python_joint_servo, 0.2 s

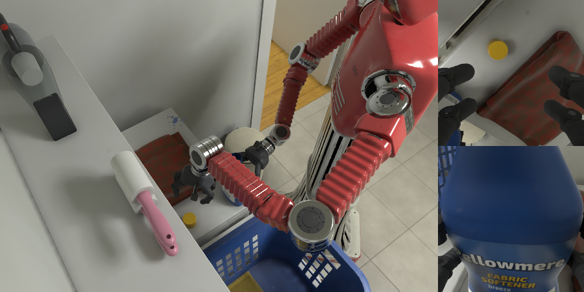R joints 32 9 -93 81 -67 -28 -163, 401 218 980, 58 80 -18, 81 -59 0, 98, tips 18 -58 147, 18 56 147, -18 53 147, -18 -53 147. L joints 65 64 -75 104 -112 76 41, 519 374 1112, 24 2 -97, 97 2 24, 66, tips 18 41 147, 18 -41 147, -18 -41 147, -18 41 147. Torso joints 674. Camera 324 933 2184, 11 -57 -81, -98 -18 -1
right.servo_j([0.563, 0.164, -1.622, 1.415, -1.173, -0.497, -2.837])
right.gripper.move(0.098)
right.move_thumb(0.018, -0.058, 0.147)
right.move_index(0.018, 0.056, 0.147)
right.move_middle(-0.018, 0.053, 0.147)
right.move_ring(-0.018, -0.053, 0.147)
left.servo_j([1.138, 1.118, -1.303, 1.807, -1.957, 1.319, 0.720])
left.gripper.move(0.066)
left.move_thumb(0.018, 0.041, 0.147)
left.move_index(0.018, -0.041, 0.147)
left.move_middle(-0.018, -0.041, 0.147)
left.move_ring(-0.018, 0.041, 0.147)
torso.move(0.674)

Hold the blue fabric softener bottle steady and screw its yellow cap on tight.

right.servo_j([0.563, 0.164, -1.622, 1.417, -1.169, -0.497, -2.840])
right.gripper.move(0.083)
right.move_thumb(0.018, -0.026, 0.145)
right.move_index(0.018, 0.008, 0.140)
right.move_middle(-0.018, 0.007, 0.139)
right.move_ring(-0.018, -0.007, 0.139)
left.servo_j([1.115, 1.003, -1.353, 1.622, -1.918, 1.302, 0.777])
left.move_thumb(0.018, 0.041, 0.146)
